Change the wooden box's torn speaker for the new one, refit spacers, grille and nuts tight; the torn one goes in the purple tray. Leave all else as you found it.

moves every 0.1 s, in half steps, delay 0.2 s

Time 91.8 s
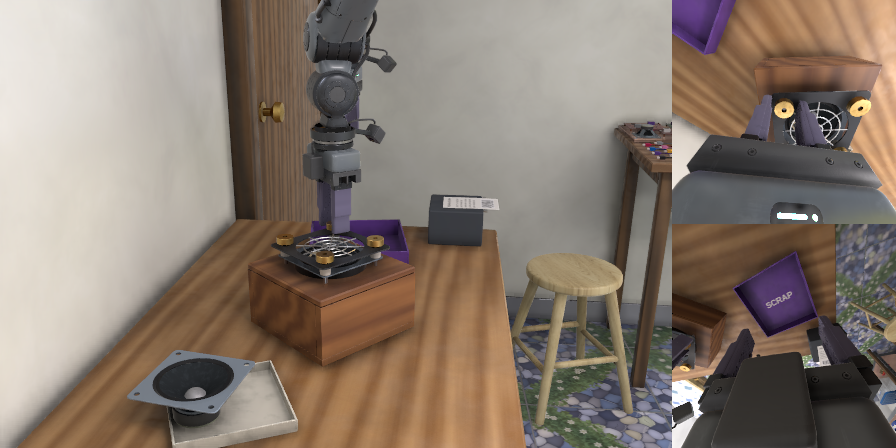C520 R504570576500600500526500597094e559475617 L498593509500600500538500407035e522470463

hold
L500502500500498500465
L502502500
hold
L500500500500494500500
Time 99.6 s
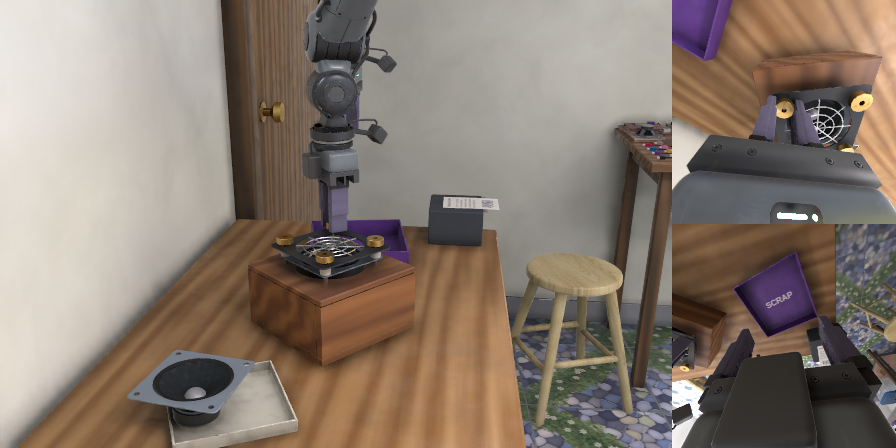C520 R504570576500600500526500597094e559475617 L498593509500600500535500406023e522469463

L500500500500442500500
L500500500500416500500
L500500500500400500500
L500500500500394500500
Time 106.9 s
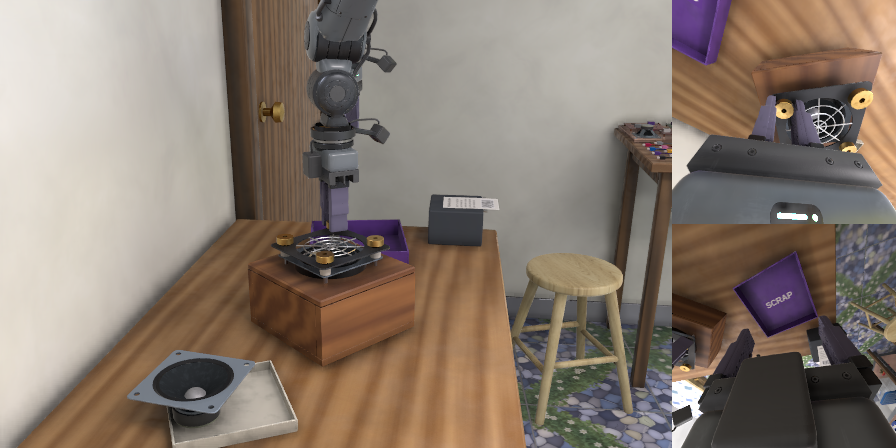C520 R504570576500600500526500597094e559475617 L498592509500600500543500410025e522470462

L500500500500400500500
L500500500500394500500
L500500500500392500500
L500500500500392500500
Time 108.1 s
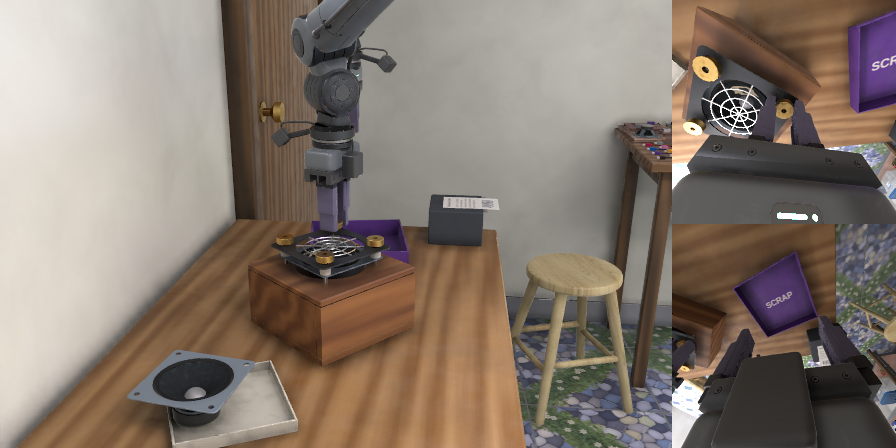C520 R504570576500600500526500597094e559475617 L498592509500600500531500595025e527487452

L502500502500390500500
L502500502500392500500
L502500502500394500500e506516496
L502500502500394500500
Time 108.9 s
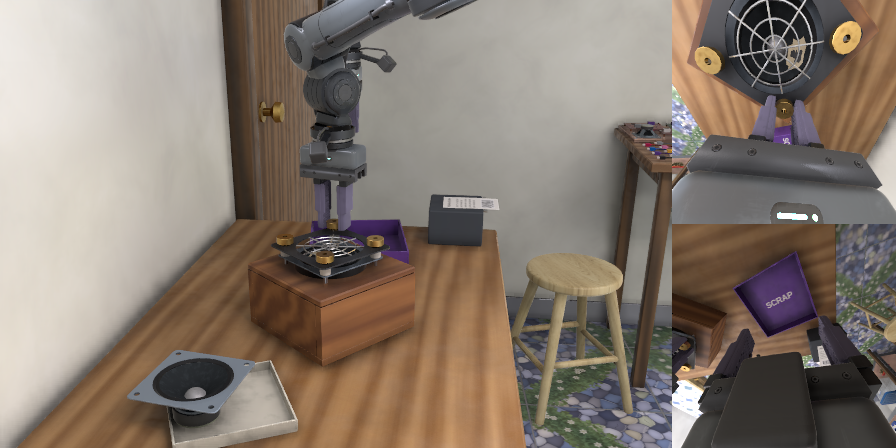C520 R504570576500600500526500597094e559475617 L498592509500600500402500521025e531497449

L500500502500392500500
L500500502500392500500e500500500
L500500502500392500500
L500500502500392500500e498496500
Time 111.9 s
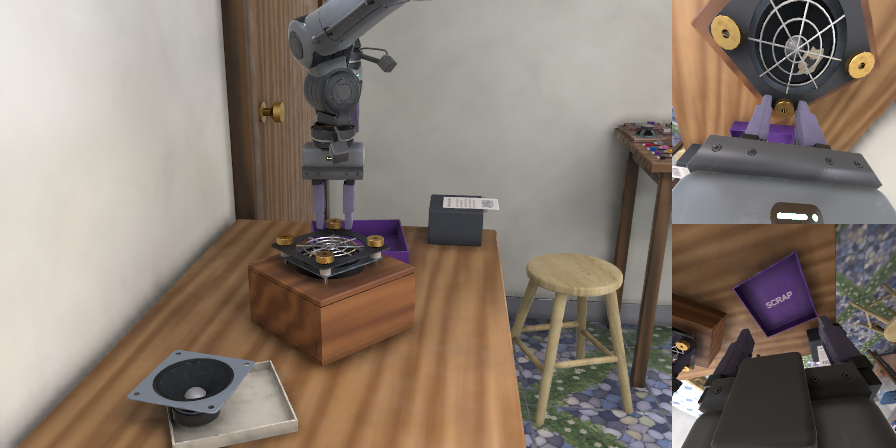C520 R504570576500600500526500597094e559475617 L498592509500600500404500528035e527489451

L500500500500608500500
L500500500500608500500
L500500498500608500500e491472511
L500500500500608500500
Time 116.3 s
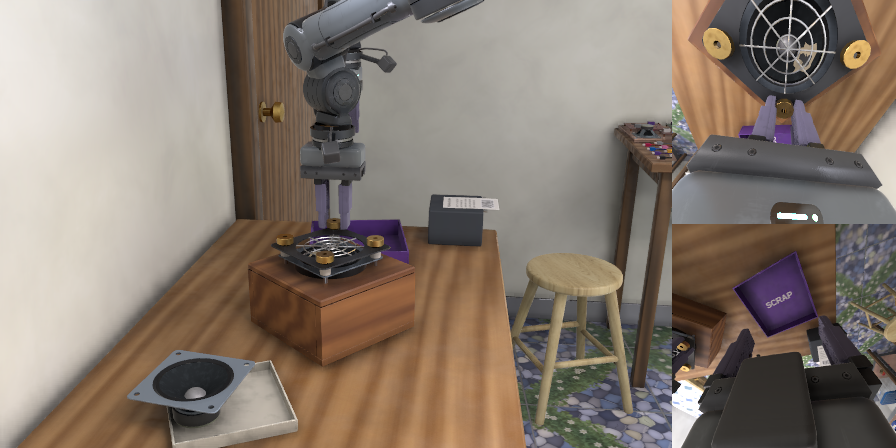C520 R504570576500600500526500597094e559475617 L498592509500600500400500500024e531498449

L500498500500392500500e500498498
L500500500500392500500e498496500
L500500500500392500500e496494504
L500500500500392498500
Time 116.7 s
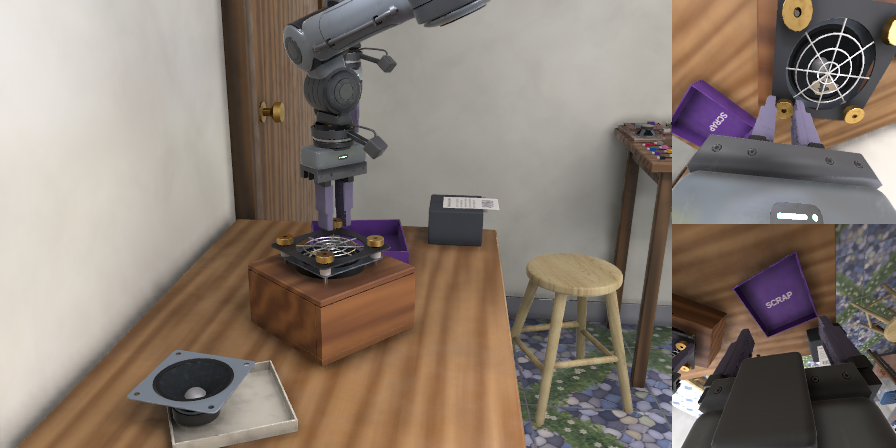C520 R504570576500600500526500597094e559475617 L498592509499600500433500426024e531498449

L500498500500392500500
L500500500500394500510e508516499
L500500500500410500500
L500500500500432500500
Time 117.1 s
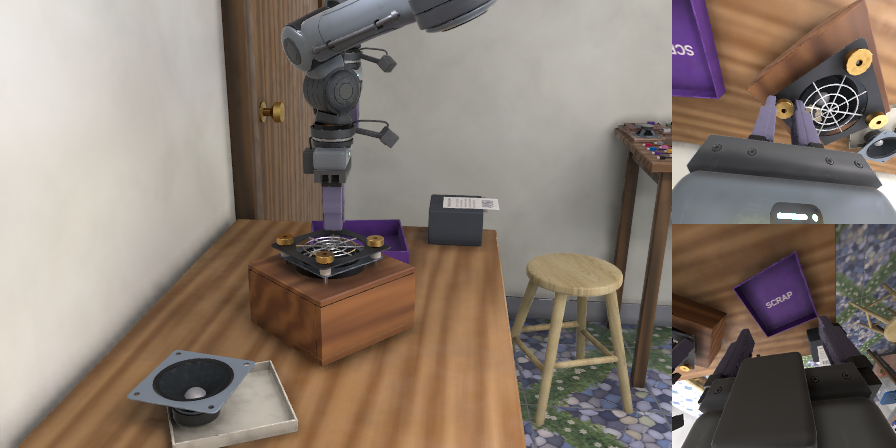C520 R504570576500600500526500597094e559475617 L498592509500600500509500400024e532500449

L500500500500462500500
hold
hold
L502500500500500500500
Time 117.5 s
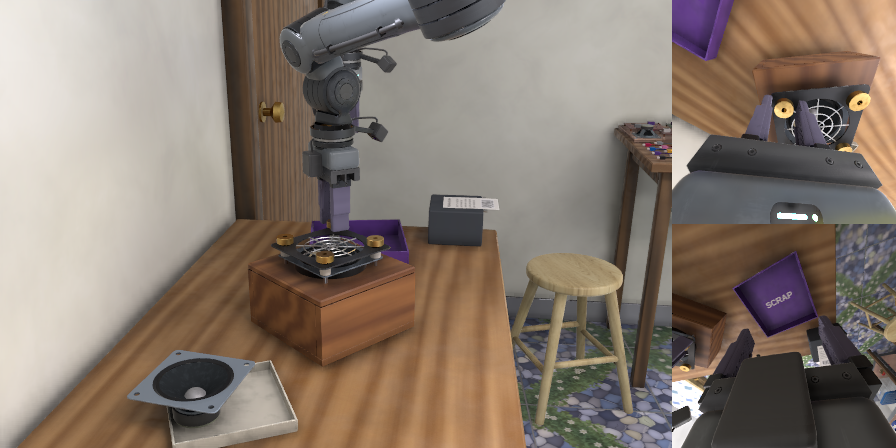C520 R504570576500600500526500597094e559475617 L498592509500600500540500409034e533502449

hold
L500500500
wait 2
L500500500500534500500
L500500500500570500500
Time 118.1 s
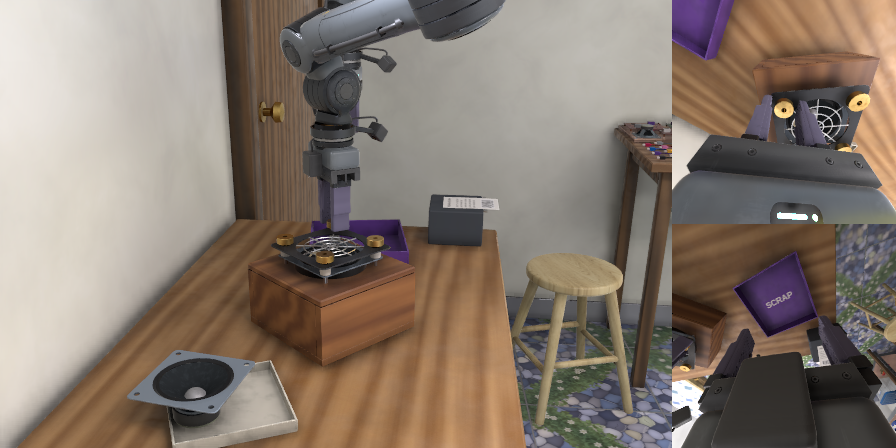C520 R504570576500600500526500597094e559475617 L498592509500600500540500409034e533502449

L500500500500590500500e490480499
L500500500500602500500
L498500500500606500500
L500500500500608500500
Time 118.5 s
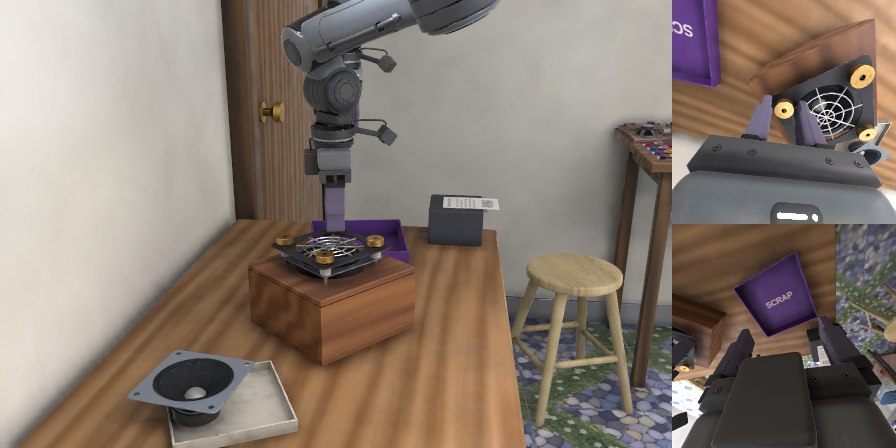C520 R504570576500600500526500597094e559475617 L498592509500600500487500401034e531498449

L500500500500608500500e492478501
L500500500500608500500
L500498500500608500500
L500500500500608500500e490474505
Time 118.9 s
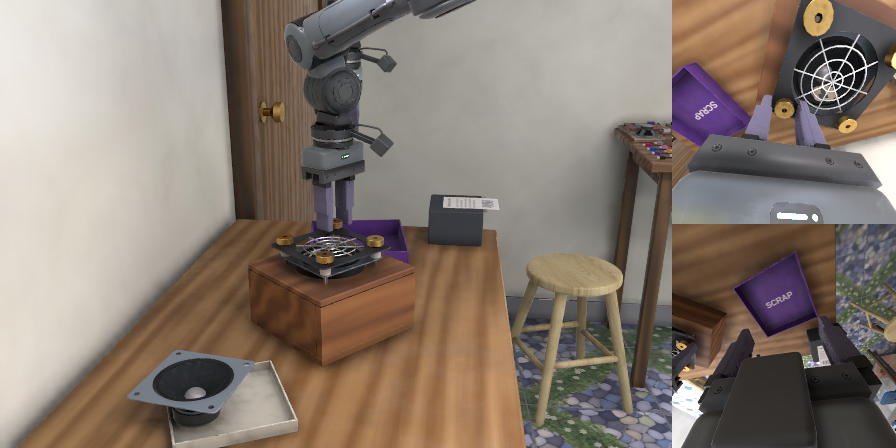C520 R504570576500600500526500597094e559475617 L498592509500600500418500443034e529494449

L500500500500608500500
L500498500500608500500
L500500500500608500500
L500500500500608500500
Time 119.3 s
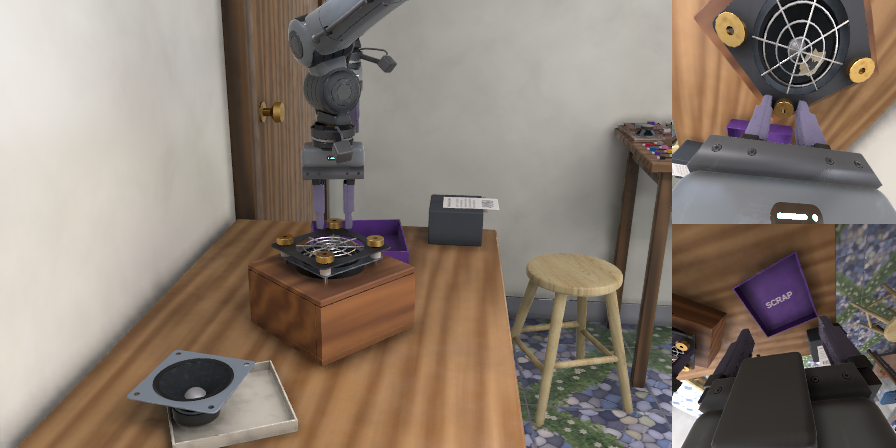C520 R504570576500600500526500597094e559475617 L498592509500600500403500523034e527489451

L500500500500608500500e489472515
L500500502500608500500
L500500500500608500500
L500500498500608500500
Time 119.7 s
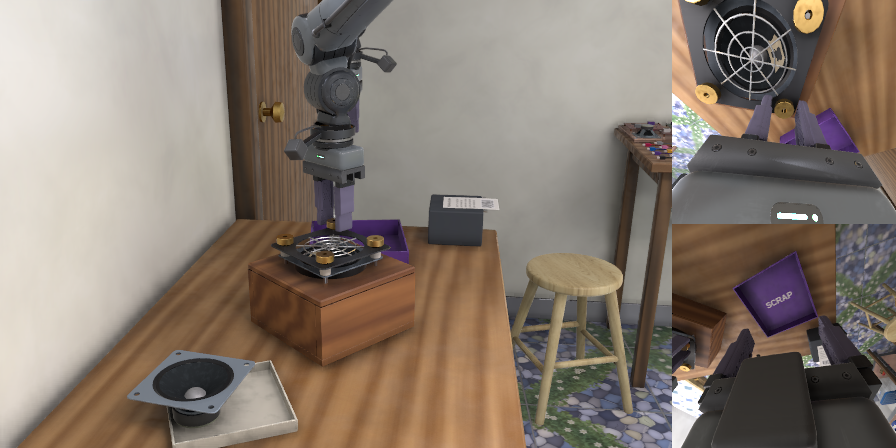C520 R504570576500600500526500597094e559475617 L498592509500600500452500587034e525483453

L500500500500608500500
L500500502500608500500e493470517
L500500500500608500500
L500498500500608500500
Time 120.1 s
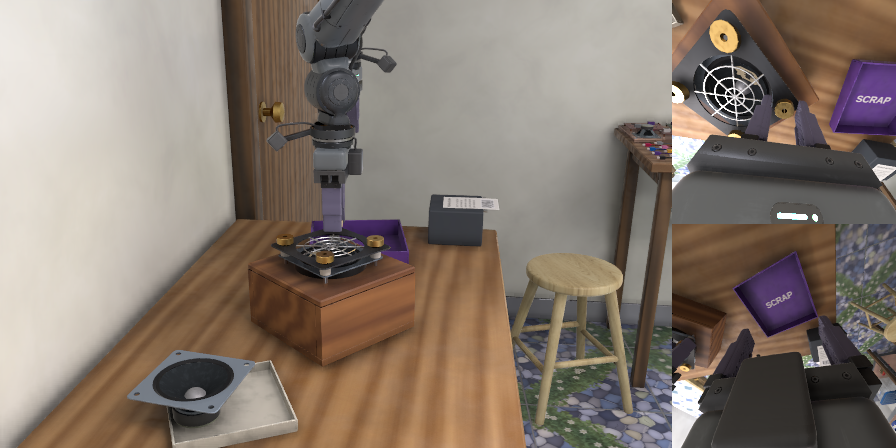C520 R504570576500600500526500597094e559475617 L498592509500600500532500595034e524477456

L500500498500606500500e498488506
L500500500500606500500e500496500
L500500500500608498500e500500502
L498500502500606500465e500498502
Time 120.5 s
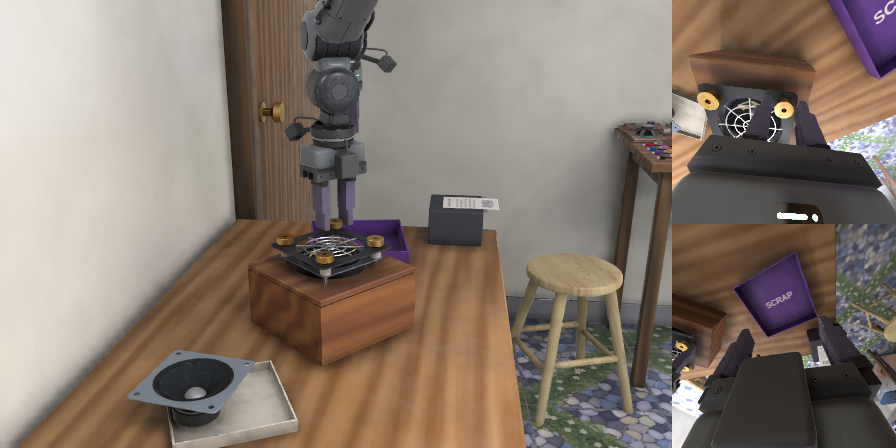C520 R504570576500600500526500597094e559475617 L498592509500600500592500540034e523474458

L500500500500596500500e500500500
L502500500500580500500e500504498
L500500500500546500500
L498500500500512500500
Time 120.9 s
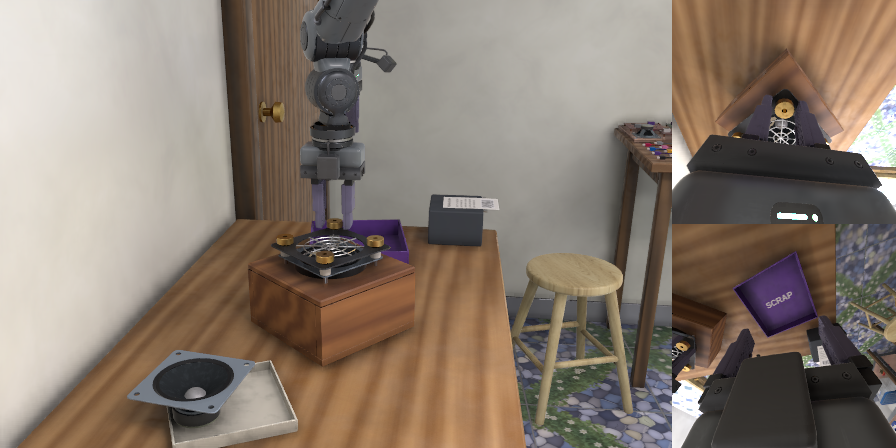C520 R504570576500600500526500597094e559475617 L498592509500600500594500466025e523474458

L500500500500490500500
L500500500500474500500
L500500500500440500500
L500500500500408500500
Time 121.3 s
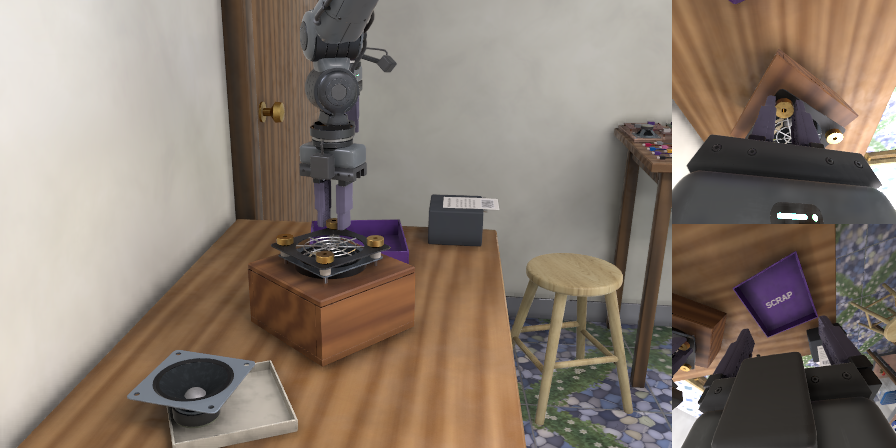C520 R504570576500600500526500597094e559475617 L498592509500600500591500459025e523475458

L500500500500396500500
L500500500500392500500
L500500500500392500500
L500500500500392500500
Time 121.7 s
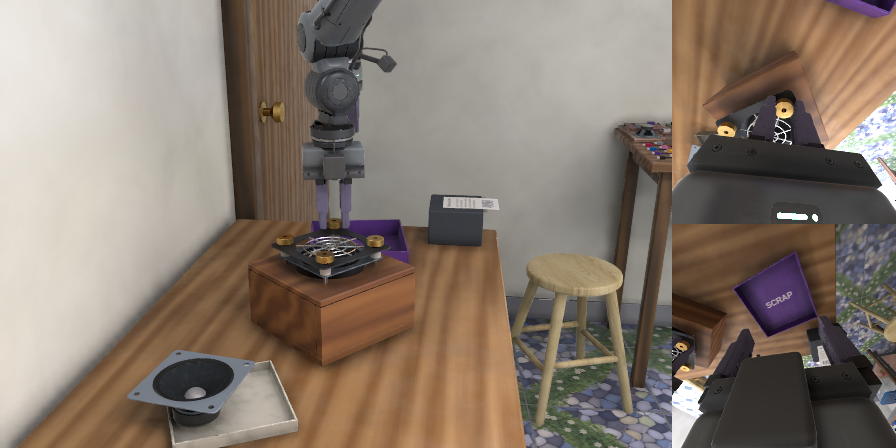C520 R504570576500600500526500597094e559475617 L498592509500600500596500527025e525481454

L500500500500392500500
L500500500500392500500
L500500500500392500500
L500500500500392500500e507516492
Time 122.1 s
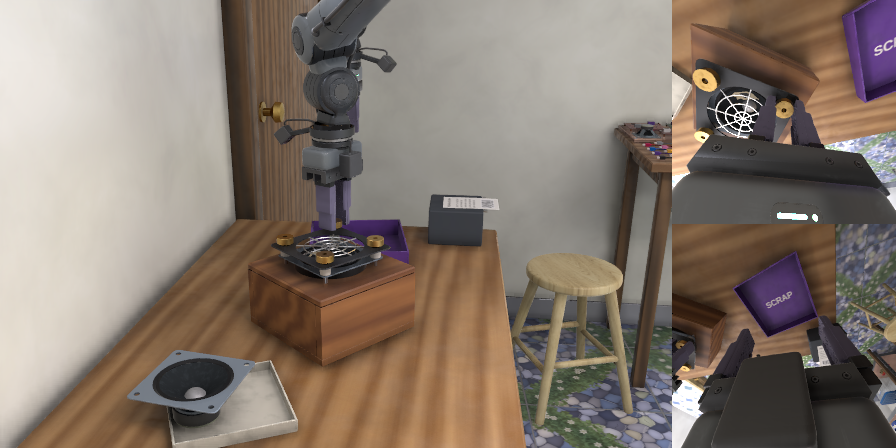C520 R504570576500600500526500597094e559475617 L498592509500600500544500590025e527487451

L500500500500392500500e502508498
L500500500498392500500
L500500500498392500500
L500500500500392500500
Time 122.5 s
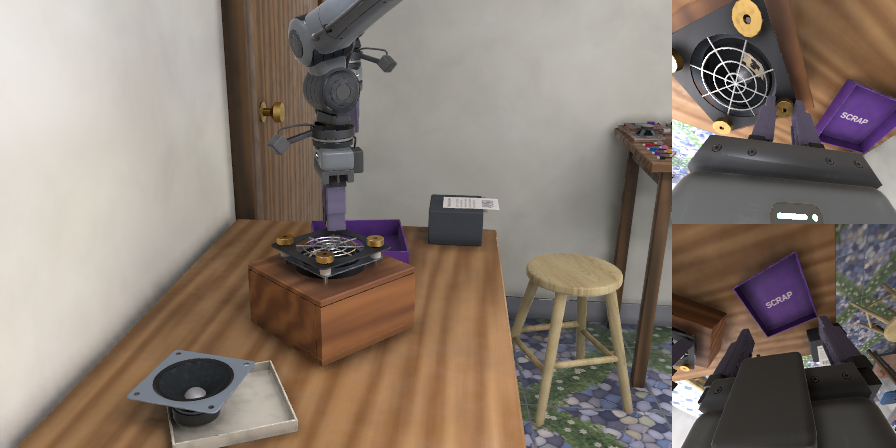C520 R504570576500600500526500597094e559475617 L498592509500600500463500593025e528491450

L500500500500392500500
L500500500500392500500
L500500500500392500500e506514496
L500500500500392500500
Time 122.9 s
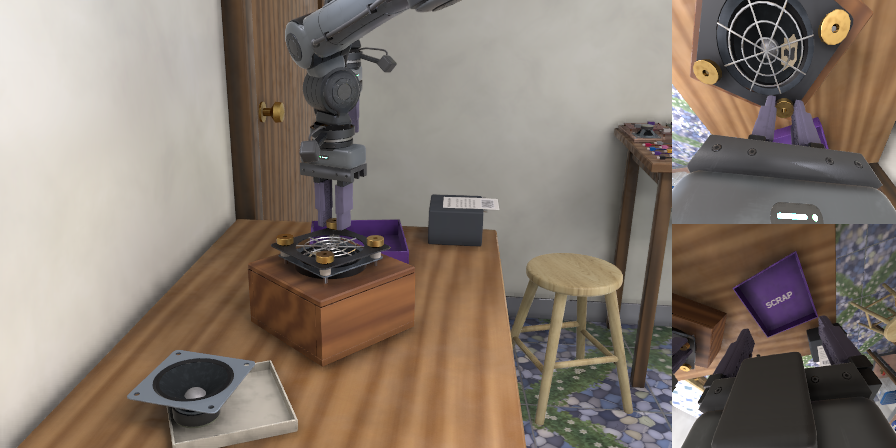C520 R504570576500600500526500597094e559475617 L498592509500600500406500535025e530496449

L498498500500392500500e504510500
L500500500500392500500e498496502
L500500500500392500500
L500498500500392500500e500502500
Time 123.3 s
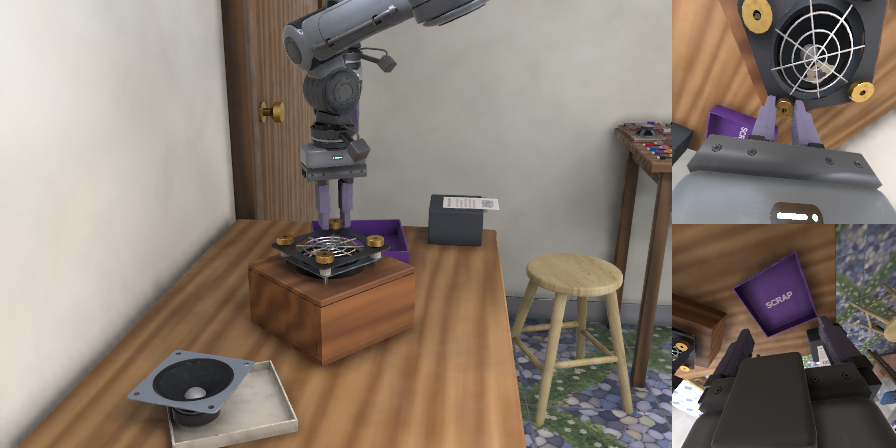C520 R504570577500600500526500597094e559475617 L498592509500600500411500454025e531497449

L500500500500392500500e500498500
L500500500500392500500
L500498500500392500500
L500498500500398500500
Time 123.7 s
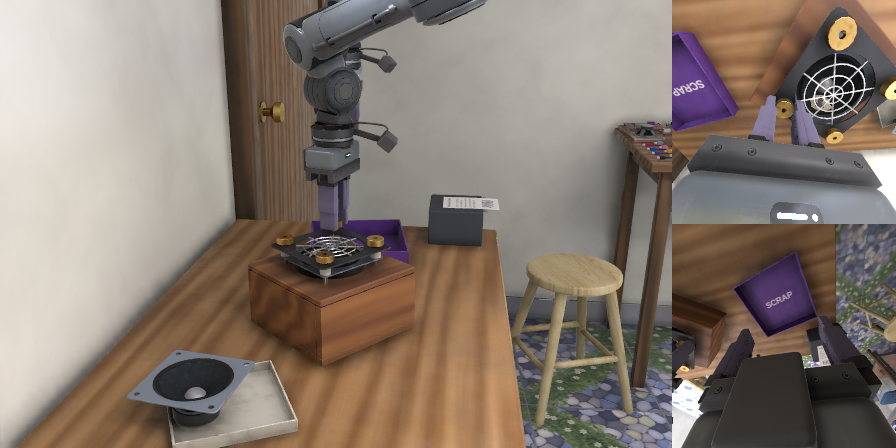C520 R504570576500600500526500597094e559475617 L498592509499600500474500403025e532499449

L500496500500430500500
L500496500500464500500
L500496500500486500500
hold
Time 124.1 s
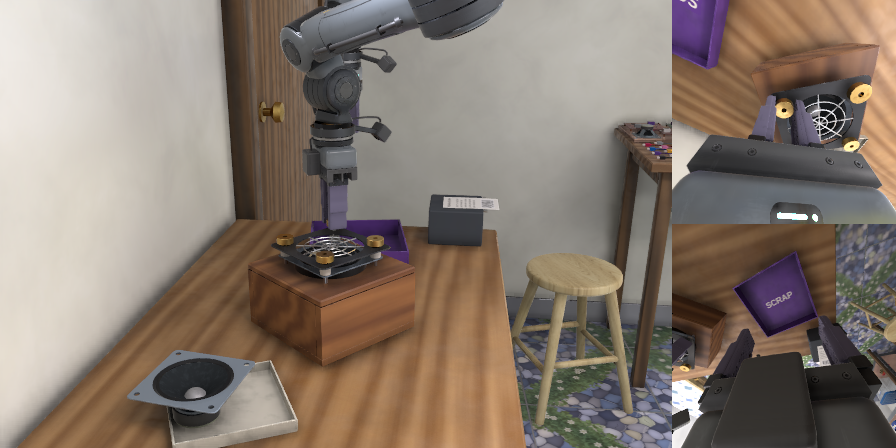C520 R504570576500600500526500597094e559475617 L498591509500600500536500407025e533502449

hold
L500490500e494488498
L504478500500502500500e495484492
L526474496500514500500e496476480
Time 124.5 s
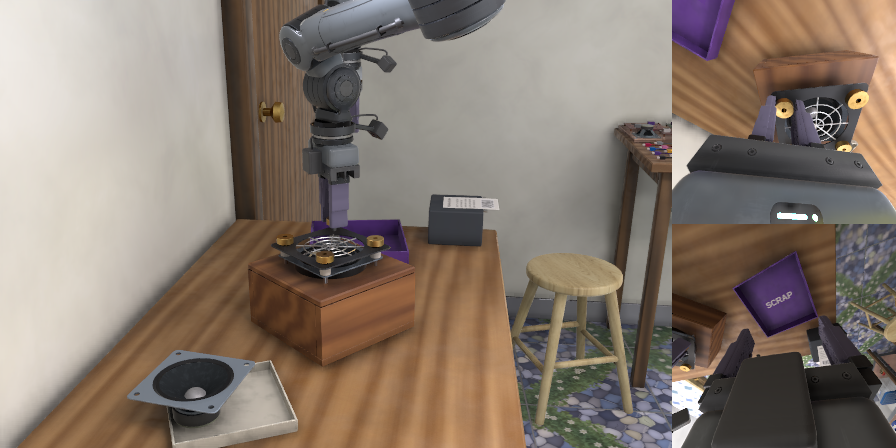C520 R504570576500600500526500597094e559475617 L498591509500600500539500408025e533501449

L553482494500530500500e494464469
L569492493500558500500e496466470
L577498492500584498500e502480470
L577500492500598498500e500476478
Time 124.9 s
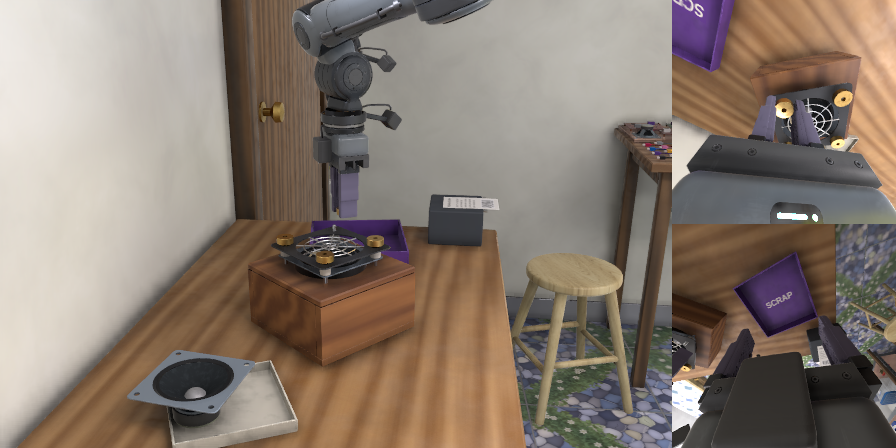C520 R504570576500600500526500597094e559475617 L506586508499600500522500403025e532494443

L575500492500600498500e497472484
L573498492500600498500e499480488
L573500492500600500500
L573500492500602500500
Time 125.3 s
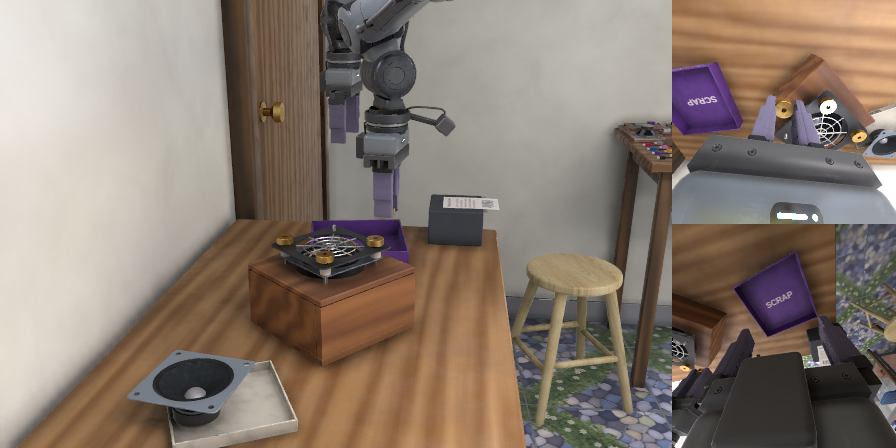C520 R504570576500600500526500597094e559475617 L523586506500600500450500413025e532490439

L573504494500602500500
L569510493500600500500e500500502
L567520493500600500500e497502508
L561534495500602498500
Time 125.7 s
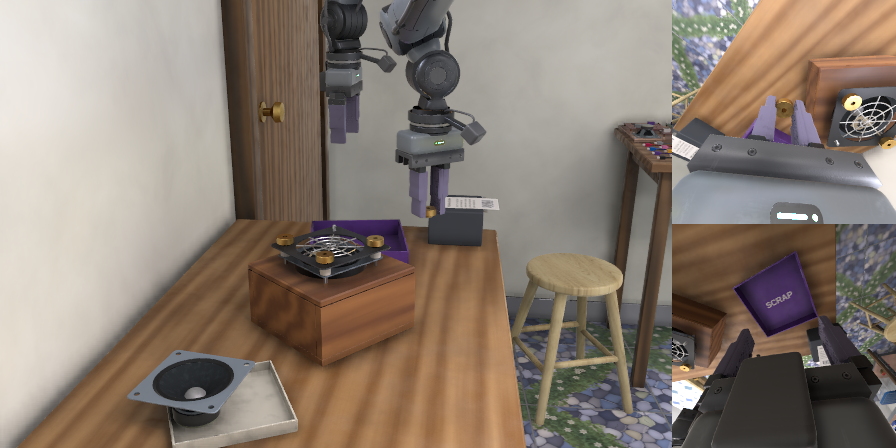C520 R504570576500600500526500597094e559475617 L539587505500600500403500474025e532490437

L553548494500602498500
L539558495500600500500
L522566498500600502500
L510570499502602500500
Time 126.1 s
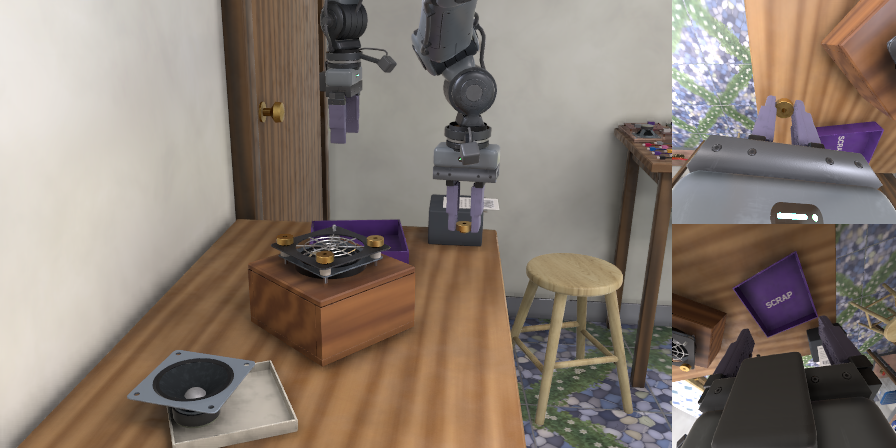C520 R504570576500600500526500597094e559475617 L552595503501600500413501550025e533494440

L504572500502602500500
L502576498500592500500
L500576500500578500500
L500564500502550500500
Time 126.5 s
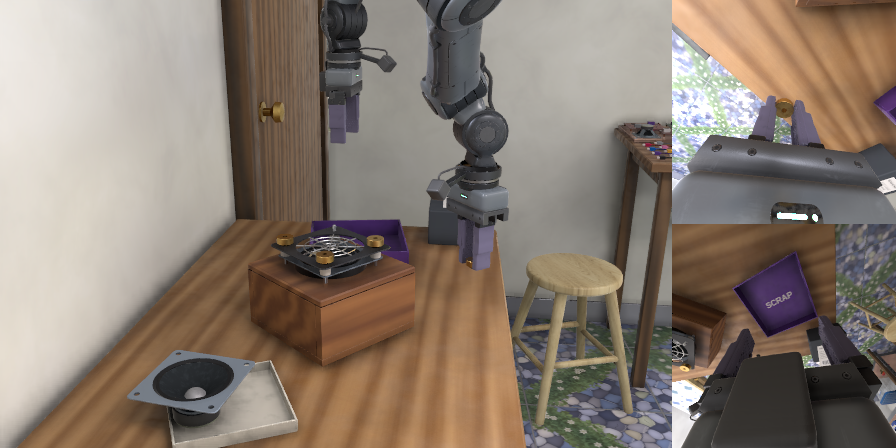C520 R504570576500600500526500597094e559475617 L554612503500600500472500596025e533500446

L498548500502524500500
L500532498e514524501
L500520500500502502510e515522493
L500512500
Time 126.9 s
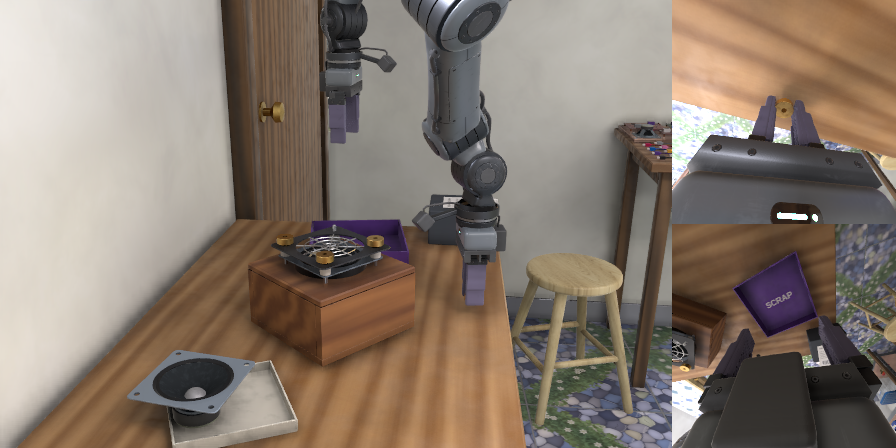C520 R504570576500600500526500597094e559475617 L554625503501600500504500600025e535506449

hold
L498502502
L500502500
hold
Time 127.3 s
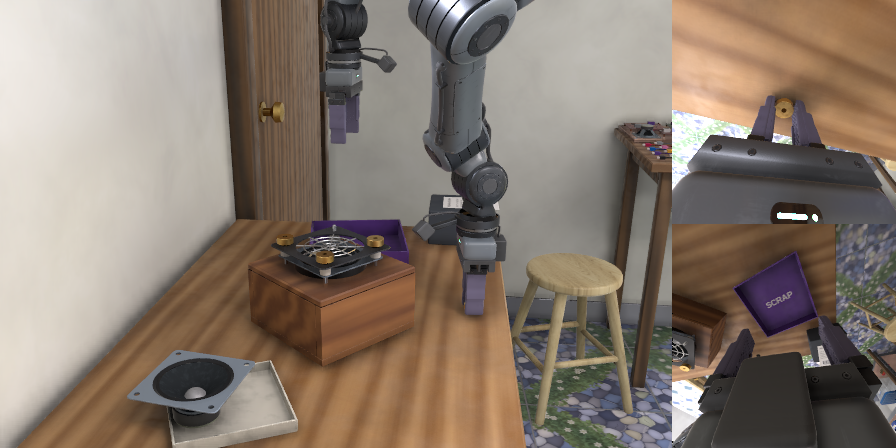C520 R504570576500600500526500597094e559475617 L554627503500600500505500600035e536507449

hold
hold
hold
L500486500
L500468500500502500500
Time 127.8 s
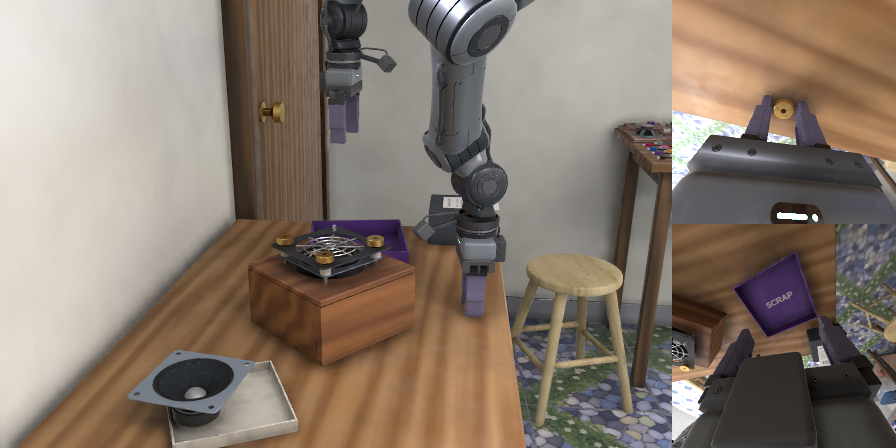C520 R504570576500600500526500597094e559475617 L554627503500600500505500600035e536508449

L500444500500518500500
L500426500500540500500
L498420500500566500500
L498422498500588498500
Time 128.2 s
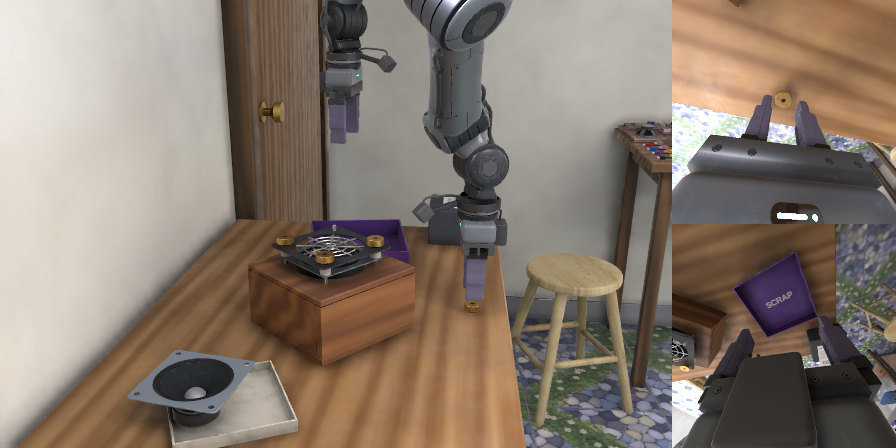C520 R504570576500600500526500597094e559475617 L554616503499600500520500598035e533501446

L496424498498596498500e482448495
L488426495498596500500
L477432492500596500500
L461440489500596500500
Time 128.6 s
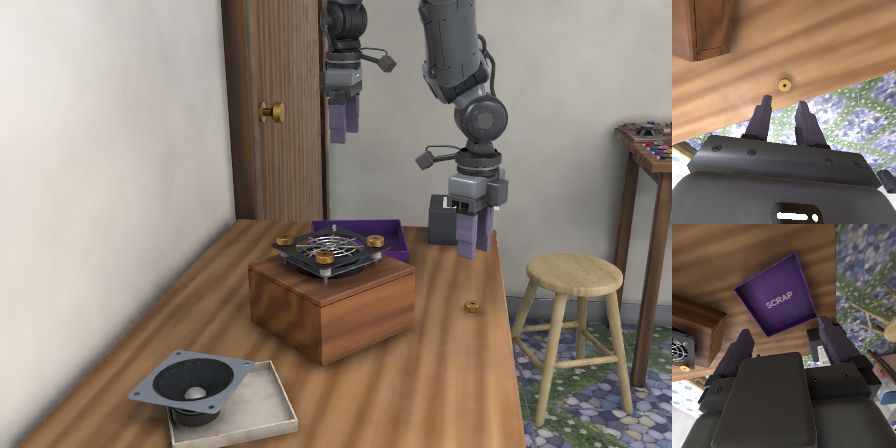C520 R504570577500600500526500597094e559475617 L553598503500600500579500561035e529488445

L449452484500596500500
L439466481500598500500e507464464
L432480477500598500500
L428492476500596500500
